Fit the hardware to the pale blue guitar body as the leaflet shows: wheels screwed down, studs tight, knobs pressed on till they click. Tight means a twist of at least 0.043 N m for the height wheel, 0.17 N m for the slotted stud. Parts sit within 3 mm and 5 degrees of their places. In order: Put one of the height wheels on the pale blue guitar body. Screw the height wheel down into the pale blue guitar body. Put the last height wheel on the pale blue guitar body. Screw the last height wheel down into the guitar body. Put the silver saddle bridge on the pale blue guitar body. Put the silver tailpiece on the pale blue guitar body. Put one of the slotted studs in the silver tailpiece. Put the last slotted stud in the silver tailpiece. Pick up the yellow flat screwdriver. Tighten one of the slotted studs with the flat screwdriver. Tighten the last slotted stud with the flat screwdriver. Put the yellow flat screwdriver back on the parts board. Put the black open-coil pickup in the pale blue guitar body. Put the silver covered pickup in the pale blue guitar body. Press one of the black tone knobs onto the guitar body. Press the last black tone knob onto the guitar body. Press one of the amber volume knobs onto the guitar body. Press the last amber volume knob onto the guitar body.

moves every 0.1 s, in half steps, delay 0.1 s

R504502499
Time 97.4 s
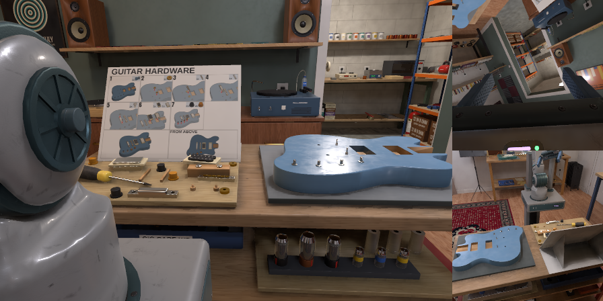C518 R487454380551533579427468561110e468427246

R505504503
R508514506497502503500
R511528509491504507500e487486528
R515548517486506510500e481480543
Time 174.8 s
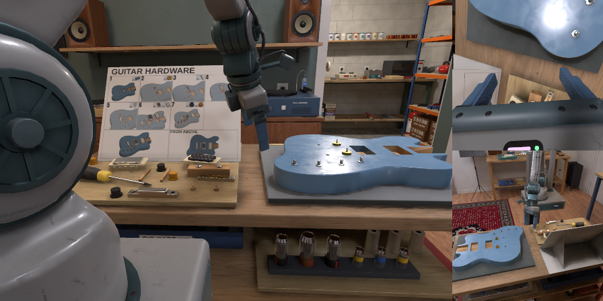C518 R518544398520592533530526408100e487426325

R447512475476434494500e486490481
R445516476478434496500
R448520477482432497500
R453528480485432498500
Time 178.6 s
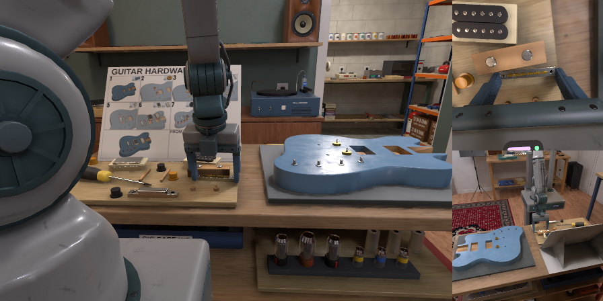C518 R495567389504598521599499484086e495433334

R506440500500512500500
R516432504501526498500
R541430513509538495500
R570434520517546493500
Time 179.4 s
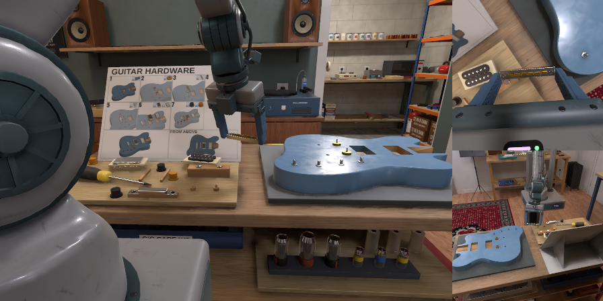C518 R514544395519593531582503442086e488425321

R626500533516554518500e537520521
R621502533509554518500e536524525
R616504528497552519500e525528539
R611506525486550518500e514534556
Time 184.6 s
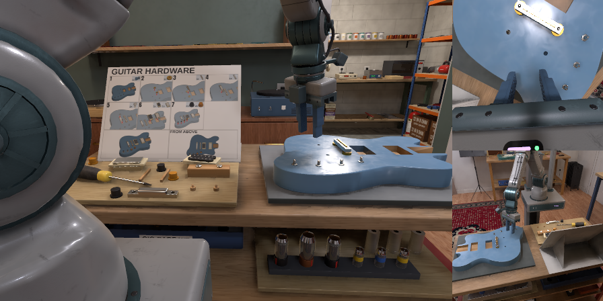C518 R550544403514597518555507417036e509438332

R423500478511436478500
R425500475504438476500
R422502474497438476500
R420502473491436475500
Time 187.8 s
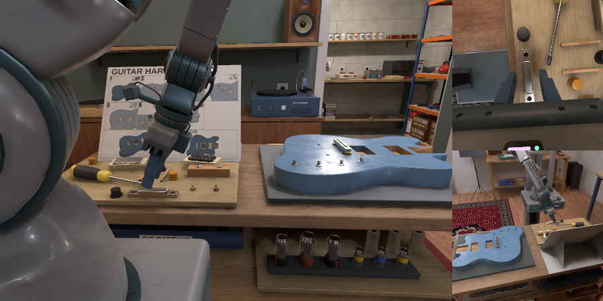C518 R463560372460592503506499600036e522441320

R502522501
R504520501
R504518501
R504514499
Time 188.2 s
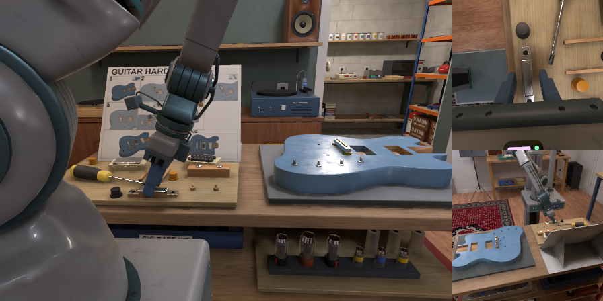C518 R463565372460592503506499600036e523443323

R502510499
hold
hold
hold
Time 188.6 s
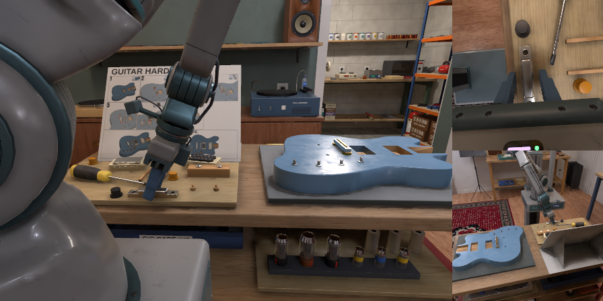C518 R463566372461592503506499600036e523444325

R504500501500500500477
hold
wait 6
R504500499
hold
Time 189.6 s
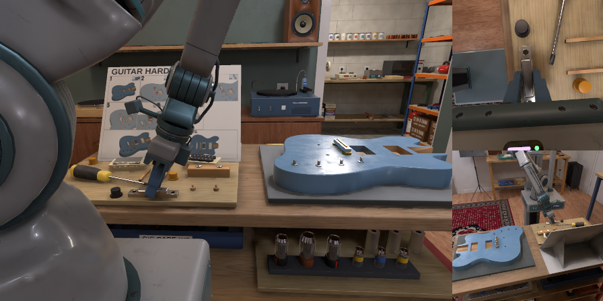C518 R463566372461592503506499600018e523444325

hold
hold
R502480499
R504456499499502498500
R508436500500512494500
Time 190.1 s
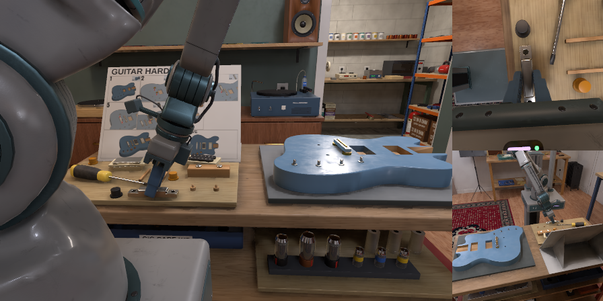C518 R463565372461592503506499600018e523443324

R514426504501524487500
R535422515508534475500
R563424524515542463500
R590440533521546457500
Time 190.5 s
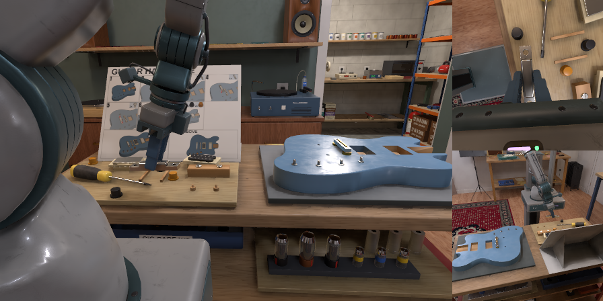C518 R467549373472595511521495598018e509429311

R609456540524548458500
R623470545524548466500
R631478546523550477500
R631490546517548493500
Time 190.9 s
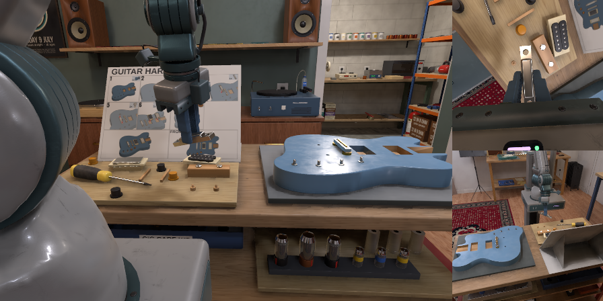C518 R487540382507595530548470582018e484420304

R629496547512546507500
R629500547508546514500
R629502545507546517500
R626504544506544521500
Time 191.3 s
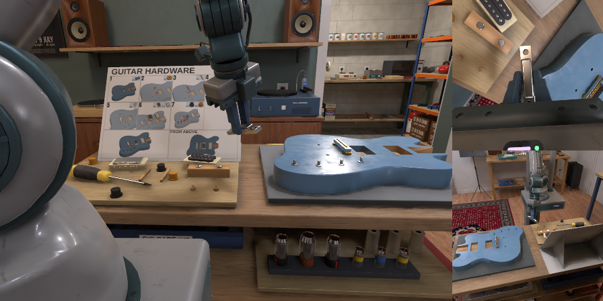C518 R514538392517592535574465558018e494423310

R622504543506542528500
R618504542505540532500e576542512
R611508542503538534500
R603512540506536529500
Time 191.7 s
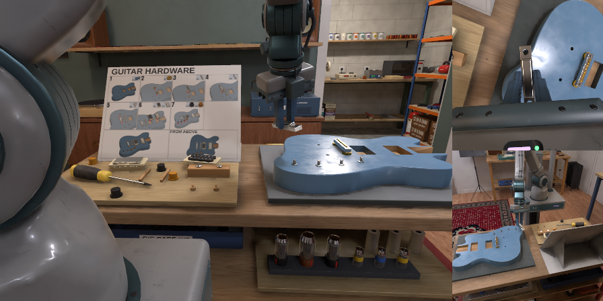C518 R539538401510594534593479530018e515433313

R591518537506532523500
R575524529506528515500
R561532525507526510500
R542538517508522506500
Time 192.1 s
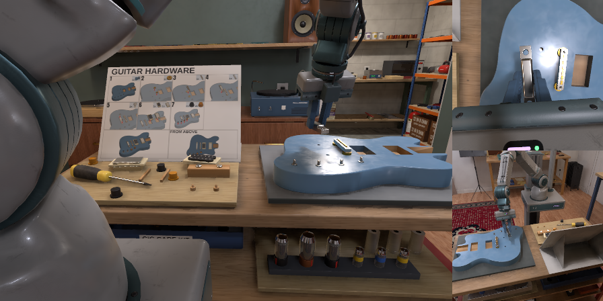C518 R558542408501593536600497507018e530446317

R523540508505516503500
R509526504502510501500
R504510501
hold
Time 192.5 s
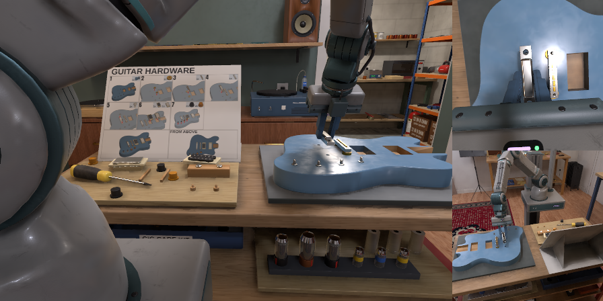C518 R563549410502592539600500494018e533451320

hold
R501512502
R501520504502498499500
R501526504
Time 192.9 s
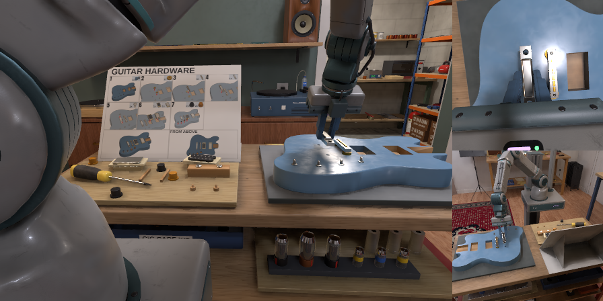C518 R563549410503592539600500494018e534451320

R502526501
R502524499
R504518501
R504510501
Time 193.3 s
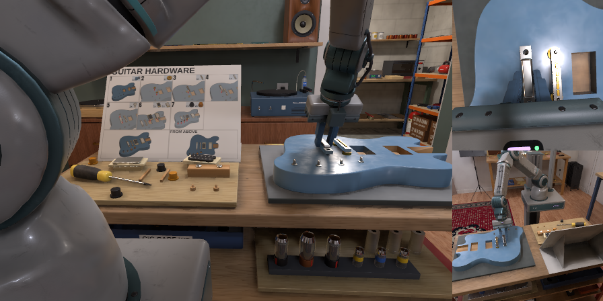C518 R563554411502592540600500495018e535453321

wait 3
R502504501
R502506501
hold
hold
R504502499
hold
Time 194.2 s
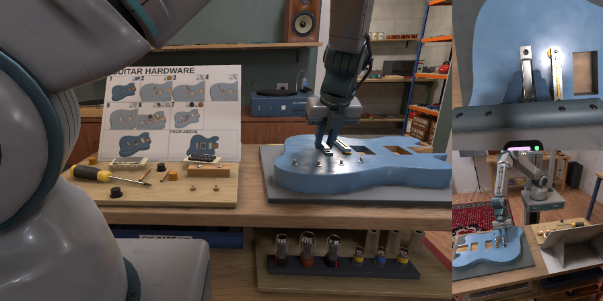C518 R563555411503592540600500495018e535454321

hold
hold
R503502503500500500514
R503502503500500500511
R502504501
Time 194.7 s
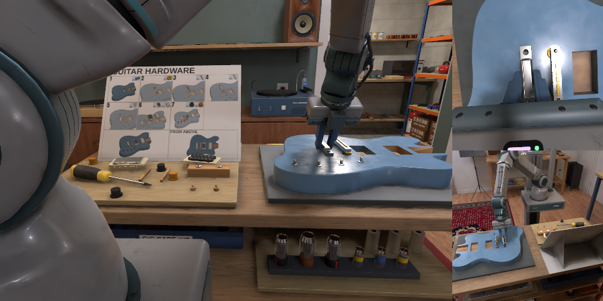C518 R563555410503592540600500495026e535454321

hold
hold
hold
R502484501
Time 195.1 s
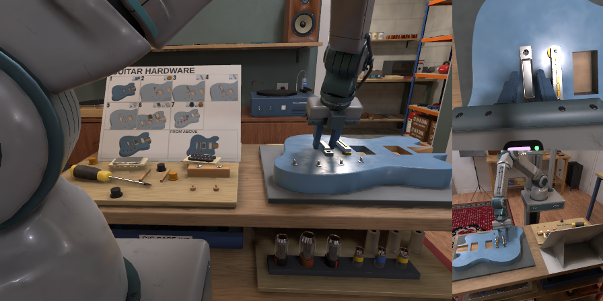C518 R563555410503592540600500495029e535454321

R499468502500500500497
R483458499496502499500
R461462494493504498500
R439470490491508490500
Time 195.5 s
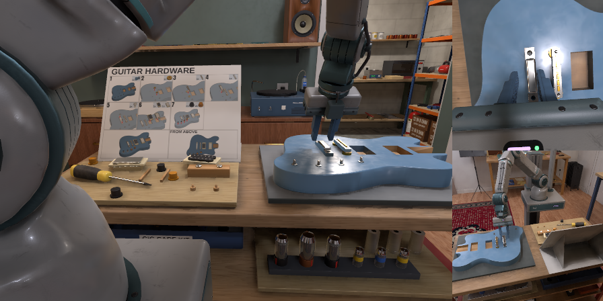C518 R560548410503592539600499494029e533450320

R423480484493510483500
R408488484498510480500
R400492482503510482500
R395496482504510491500
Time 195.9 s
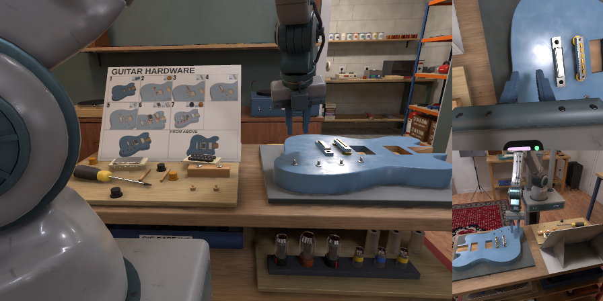C518 R543544407517592536598487487026e514437323

R393500480500508500500
R395504480494508508500
R401508480485506514500
R407512480472506520500
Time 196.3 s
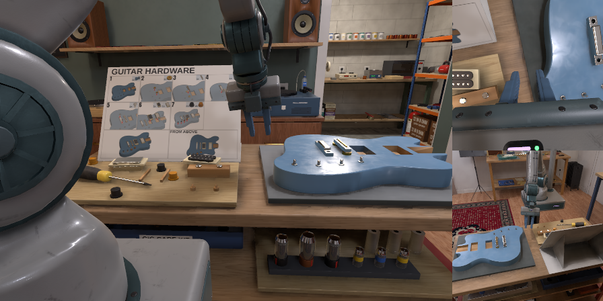C518 R520544403519592534597488481026e495428325

R415516478463504525500
R426518481463504523500
R439522484466502518500
R459528489475502513500
